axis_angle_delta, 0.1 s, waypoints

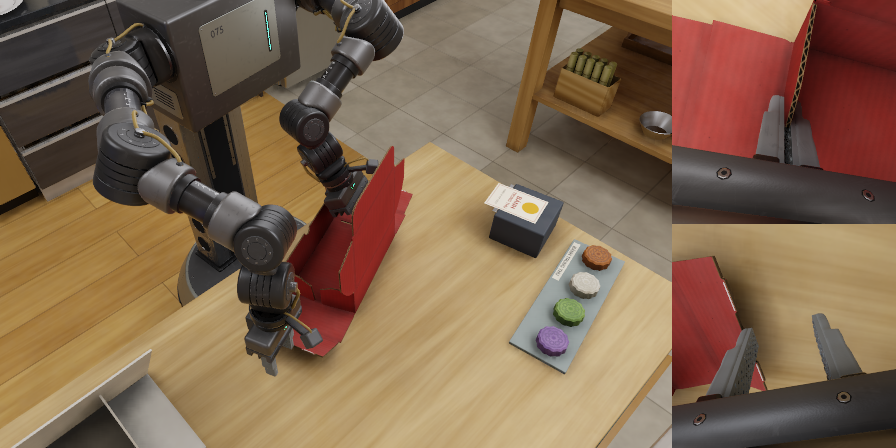R 624 -418 52, 0 -2 -100, 29 -96 2, 49. L 523 -42 18, 48 16 -86, 30 -95 0, 3. Base. Camera 1062 -726 938, -47 50 -73, 75 65 -3

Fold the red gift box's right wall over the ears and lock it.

right position: 1.3 -1.5 0.0; rotation: 0.92 0.37 0.14 0.9; gripper: 5.0
left position: 0.2 -0.1 -1.0; rotation: -0.44 0.83 -0.33 1.2; gripper: 0.5
base: 0.0 0.0 0.0
